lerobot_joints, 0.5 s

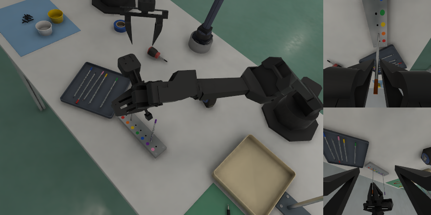R joints 62 3 104 -15 43 28, 312 -77 166, 40 36 -84, -68 73 0, 66. L joints 35 52 32 29 87 -72, 492 43 121, -17 -47 -87, 95 -31 -1, 11. Camera 785 295 713, -48 -25 -84, -63 77 14
{"right_j1.pos": 61.9, "right_j2.pos": 2.9, "right_j3.pos": 104.0, "right_j4.pos": -15.4, "right_j5.pos": 42.9, "right_j6.pos": 27.6, "right_grip.pos": 100, "left_j1.pos": 35.4, "left_j2.pos": 52.0, "left_j3.pos": 32.0, "left_j4.pos": 28.7, "left_j5.pos": 87.4, "left_j6.pos": -71.6, "left_grip.pos": 16}

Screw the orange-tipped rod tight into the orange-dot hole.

{"right_j1.pos": 61.9, "right_j2.pos": 2.9, "right_j3.pos": 104.0, "right_j4.pos": -15.4, "right_j5.pos": 42.9, "right_j6.pos": 27.6, "right_grip.pos": 100, "left_j1.pos": 40.3, "left_j2.pos": 33.8, "left_j3.pos": 61.1, "left_j4.pos": 13.8, "left_j5.pos": 58.1, "left_j6.pos": -27.4, "left_grip.pos": 19}
